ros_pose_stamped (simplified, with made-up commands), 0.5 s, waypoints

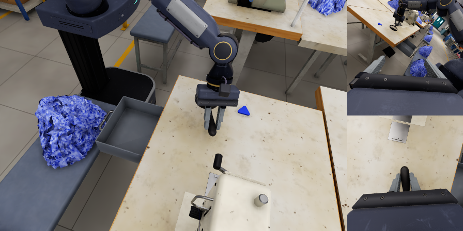R 666 -495 834, 13 -40 -91, -95 -31 0, 24. L 346 71 974, 25 -91 -32, -82 -38 42, 110. Camera 635 -874 1342, -14 59 -80, 95 30 5
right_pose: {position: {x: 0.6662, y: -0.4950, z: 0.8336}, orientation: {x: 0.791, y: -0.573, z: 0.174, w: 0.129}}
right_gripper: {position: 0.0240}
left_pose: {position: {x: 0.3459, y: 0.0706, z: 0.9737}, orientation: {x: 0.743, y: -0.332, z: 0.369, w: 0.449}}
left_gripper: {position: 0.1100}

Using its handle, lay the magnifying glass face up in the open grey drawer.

right_pose: {position: {x: 0.4836, y: -0.5460, z: 0.8376}, orientation: {x: 0.851, y: -0.480, z: 0.185, w: 0.103}}
right_gripper: {position: 0.0000}
left_pose: {position: {x: 0.3455, y: 0.0704, z: 0.9739}, orientation: {x: 0.743, y: -0.332, z: 0.370, w: 0.449}}
